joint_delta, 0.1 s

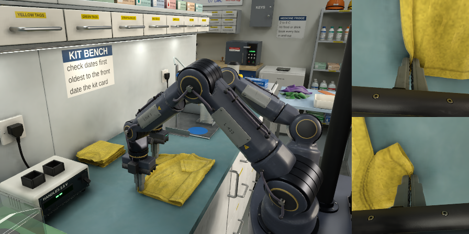R joints -10 66 11 54 -32 70 -63, 624 -60 14, 0 0 -100, 100 3 0, 2. L joints -13 48 -13 83 -13 52 -75, 546 170 14, 0 0 -100, -100 -3 0, 3. Torso joints 529. Base. Camera 58 833 567, 44 -84 -33, -89 -46 1

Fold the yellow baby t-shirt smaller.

R499491500512499494504498 L498496499508498492503502
